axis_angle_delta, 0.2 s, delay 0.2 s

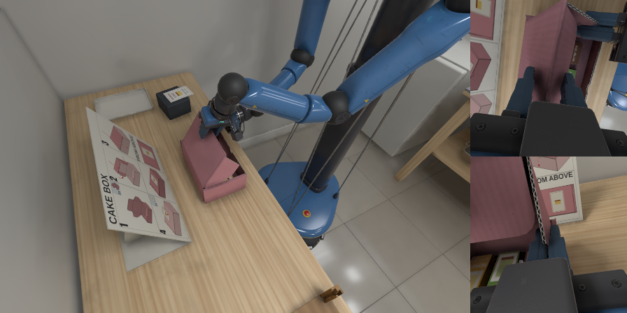R 564 -168 116, 98 -12 -14, -12 -99 1, 7. L 590 -81 187, 14 -37 -92, -97 12 -19, 38. Base. Camera 848 413 745, -38 -51 -77, -83 56 4

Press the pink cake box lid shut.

right position: 0.0 0.0 0.0; rotation: 0.04 0.63 -0.77 0.1; gripper: 0.6
left position: 0.1 0.0 -0.7; rotation: 0.05 0.96 0.29 0.5; gripper: 3.5
base: 0.0 0.0 0.0
